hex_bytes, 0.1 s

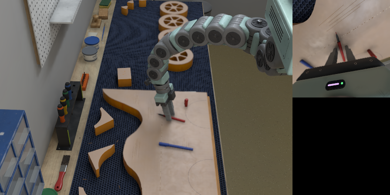R 116 1204 1304, 25 96 -10, 39 0 92, 30. Base. Camera 1269, 0 64 77, 100 0 0

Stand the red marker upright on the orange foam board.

7F98048067FB8007E5FF7800800800
